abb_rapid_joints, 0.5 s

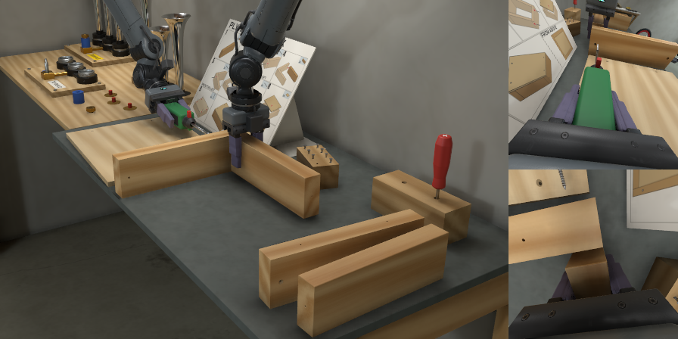R joints 59 11 -125 85 -46 -28 -122, 282 -64 45, 0 0 -100, 97 25 0, 42. L joints -10 44 -44 62 -39 49 165, 192 240 49, 25 -91 -34, -97 -26 -1, 46. Torso joints 741. Base. Camera -108 -1380 612, 27 88 -40, 95 -30 0
T_ROB_R: MoveAbsJ [58.5,11.2,-125.4,85.3,-46.1,-27.6,-121.7], vmax, fine, tool0;
T_ROB_R: g_MoveTo 42.1;
T_ROB_L: MoveAbsJ [-9.7,44.0,-43.7,61.9,-38.8,48.7,164.6], vmax, fine, tool0;
T_ROB_L: g_MoveTo 46.0;
Set_torso [741.2];
Set_base [0.0,0.0,0.0];

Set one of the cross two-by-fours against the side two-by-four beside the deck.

T_ROB_R: MoveAbsJ [57.7,9.4,-125.2,83.6,-47.1,-27.9,-120.9], vmax, fine, tool0;
T_ROB_R: g_MoveTo 32.3;
T_ROB_L: MoveAbsJ [-9.6,44.0,-43.8,61.8,-38.8,48.9,164.6], vmax, fine, tool0;
T_ROB_L: g_MoveTo 36.4;
